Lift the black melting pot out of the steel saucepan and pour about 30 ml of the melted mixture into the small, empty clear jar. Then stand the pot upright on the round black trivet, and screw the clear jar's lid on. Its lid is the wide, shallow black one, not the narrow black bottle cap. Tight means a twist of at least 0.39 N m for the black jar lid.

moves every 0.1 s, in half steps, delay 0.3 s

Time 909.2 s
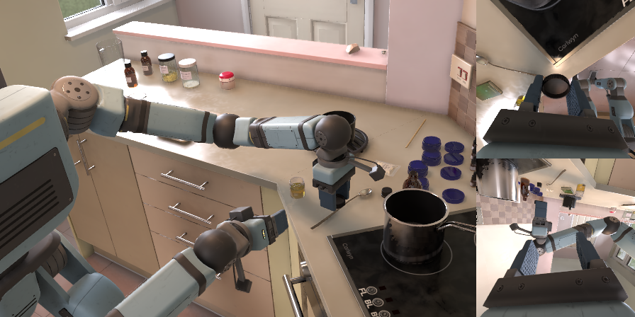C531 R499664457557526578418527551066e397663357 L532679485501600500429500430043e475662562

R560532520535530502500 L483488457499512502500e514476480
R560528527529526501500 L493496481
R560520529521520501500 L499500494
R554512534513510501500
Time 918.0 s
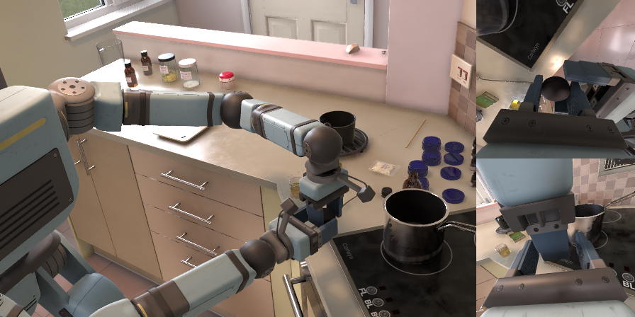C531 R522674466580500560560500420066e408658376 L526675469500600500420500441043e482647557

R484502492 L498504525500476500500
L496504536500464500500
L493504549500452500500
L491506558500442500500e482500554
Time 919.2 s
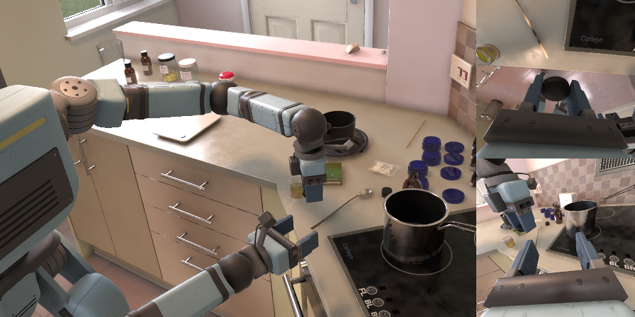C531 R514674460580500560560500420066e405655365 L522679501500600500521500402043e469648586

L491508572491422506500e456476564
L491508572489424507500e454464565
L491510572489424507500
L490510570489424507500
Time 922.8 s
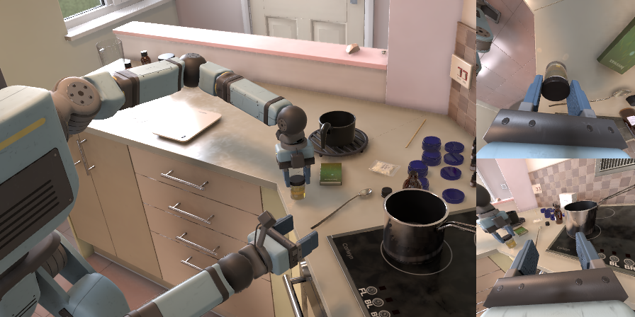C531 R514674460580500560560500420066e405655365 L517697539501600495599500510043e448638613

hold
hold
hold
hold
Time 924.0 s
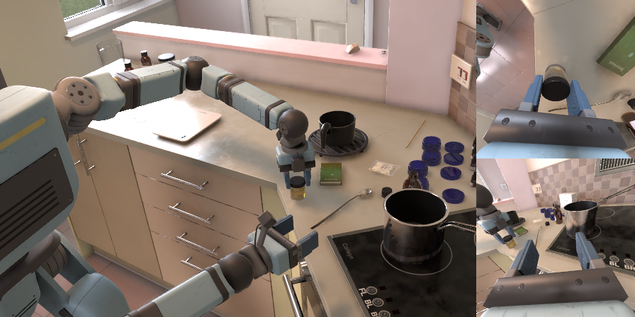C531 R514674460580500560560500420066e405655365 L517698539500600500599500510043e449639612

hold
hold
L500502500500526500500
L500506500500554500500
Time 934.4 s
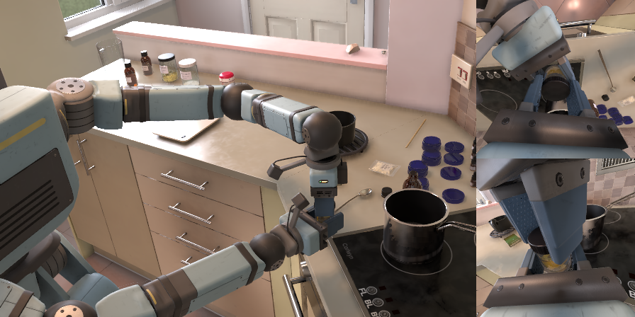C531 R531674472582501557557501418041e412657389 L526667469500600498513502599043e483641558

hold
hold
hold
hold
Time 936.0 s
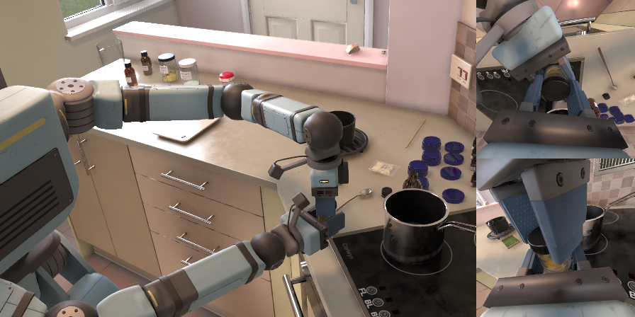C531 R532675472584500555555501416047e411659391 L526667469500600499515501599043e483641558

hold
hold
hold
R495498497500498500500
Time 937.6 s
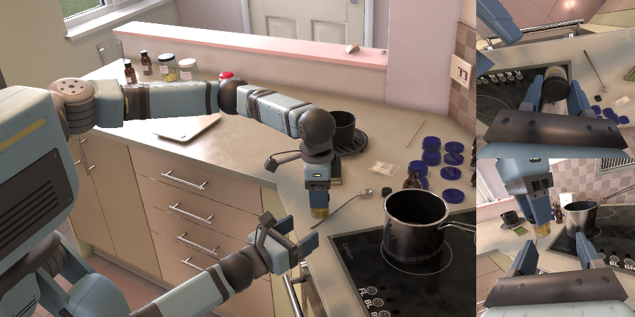C531 R514674460580500560560500420066e405656365 L524672486500600500517500599043e477642573

L486534604
L486534604
L484534605
L484532605
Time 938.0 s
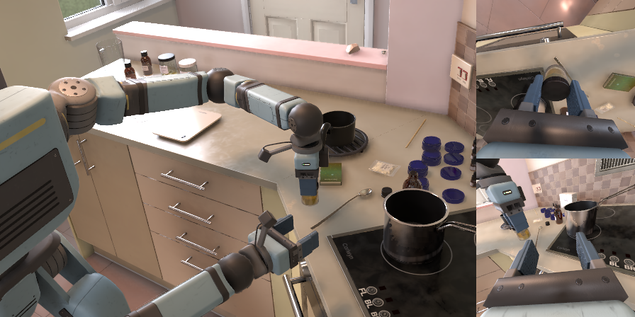C531 R514674460580500560560500420066e405656365 L521680509500600500517500599043e466641593

L486536594
L489546581
L495550555
L497548523
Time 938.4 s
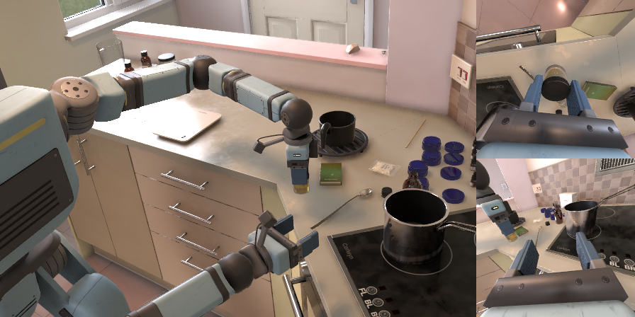C531 R514674460580500560560500420066e405656365 L517687532500600500517500599043e454635609

L499538504
L500524498
L500512498
hold
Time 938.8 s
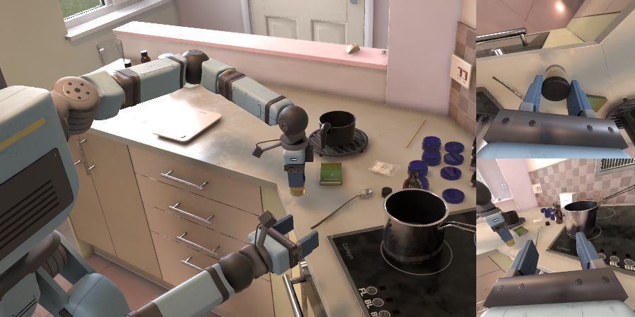C531 R514674460580500560560500420066e405656365 L516697539499600500517500599043e450634612

hold
hold
hold
hold
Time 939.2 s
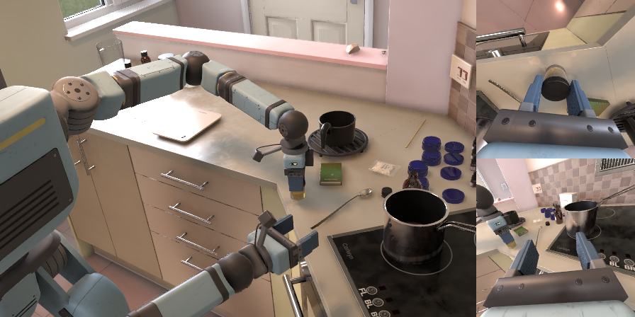C531 R514674460580500560560500420066e405656365 L516699539500600500517500599043e451635612

hold
hold
hold
hold
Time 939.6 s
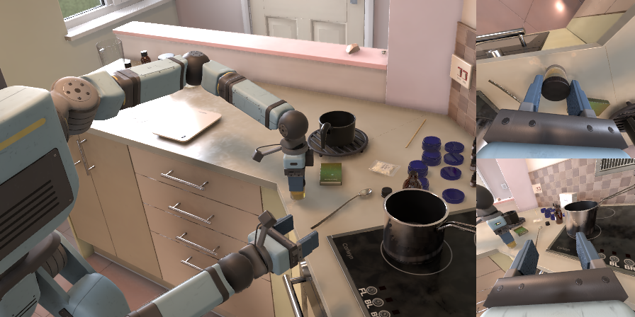C531 R514674460580500560560500420066e405656365 L516699539500600500517500599043e451635612

hold
hold
hold
L500502500500500500527
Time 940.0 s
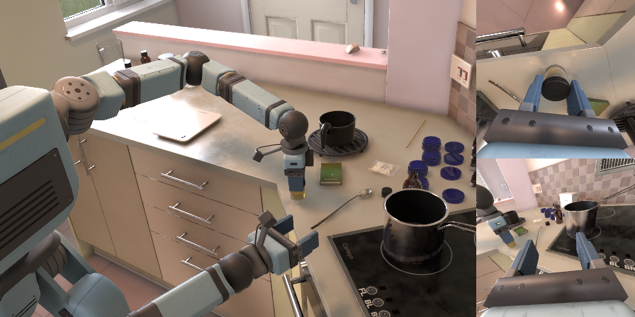C531 R514674460580500560560500420066e405656365 L516699539500600500517500599043e451635612

hold
hold
hold
hold
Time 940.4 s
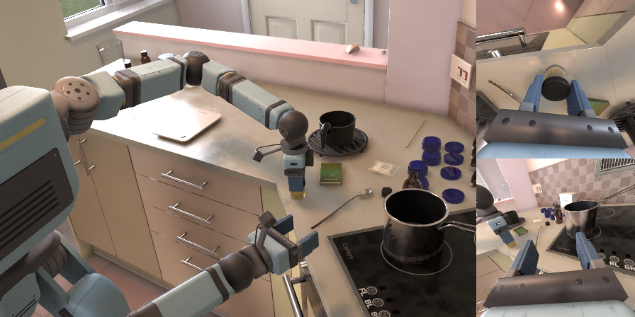C531 R514674460580500560560500420066e405656365 L516699539500600500517500599064e451635612

hold
L502498500
L502486500
L500468500e500484502
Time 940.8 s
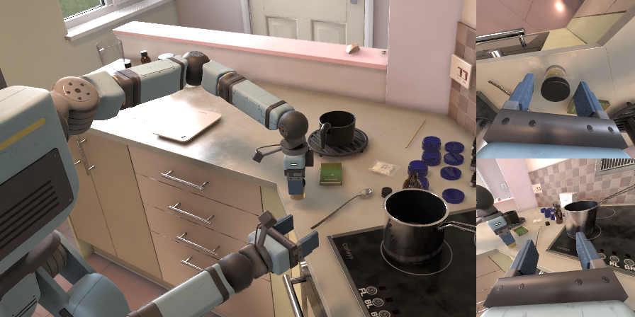C531 R514674460580500560560500420066e405656365 L516699539500600500517500599070e451635612

L498442500
L500418500
L500410500
L500414500
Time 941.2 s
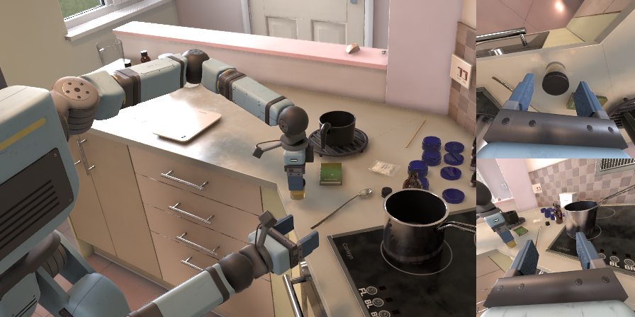C531 R514674460580500560560500420066e405656365 L516692539500600500517500599070e450633612

L500434500
L500458500
L500482500
hold
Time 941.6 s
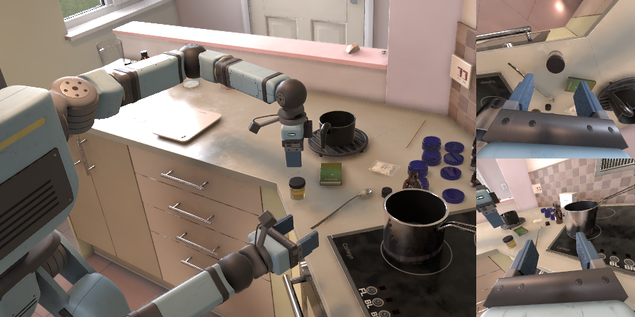C531 R514674460580500560560500420066e405656365 L516674539500600500517500599070e450630613

hold
hold
L500500500
hold
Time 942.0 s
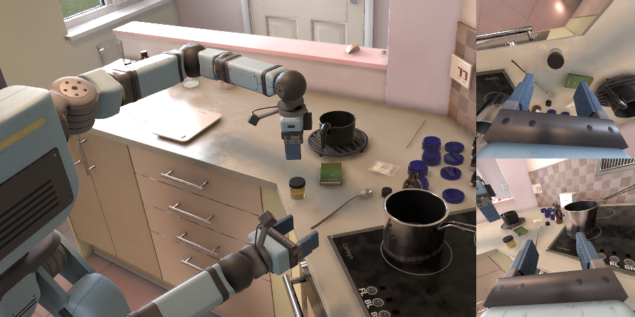C531 R514674460580500560560500420066e405656365 L516672539500600500517500599070e450629613

hold
hold
hold
hold
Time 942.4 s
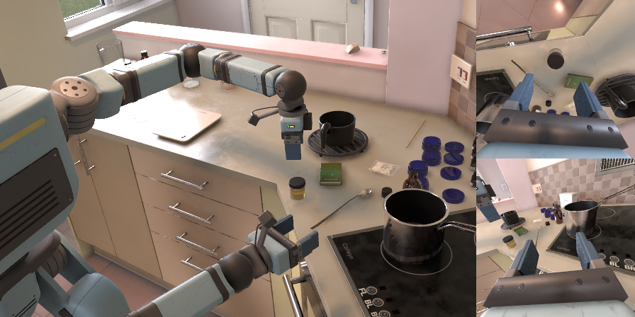C531 R514674460580500560560500420066e405656365 L516672539500600500517500599070e450629613

hold
hold
hold
hold
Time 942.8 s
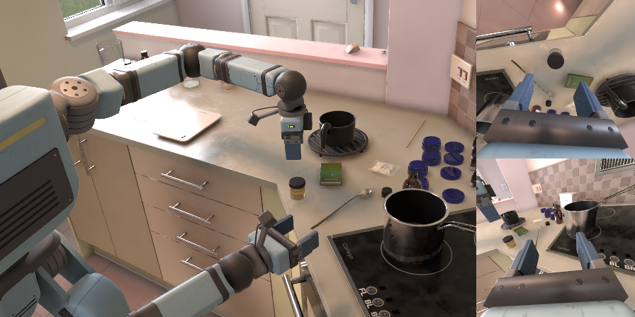C531 R514674460580500560560500420066e405656365 L516672539500600500517500599070e450629613

hold
hold
hold
hold
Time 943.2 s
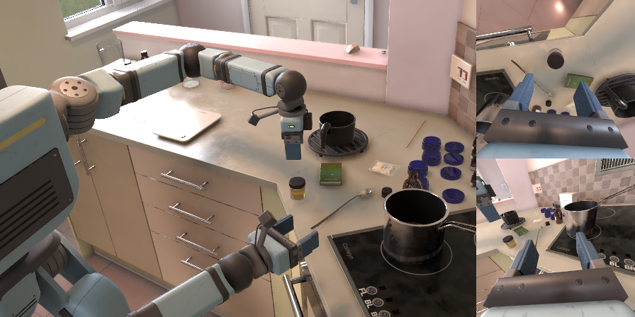C531 R514674460580500560560500420066e405656365 L516672539500600500517500599070e450629613

done
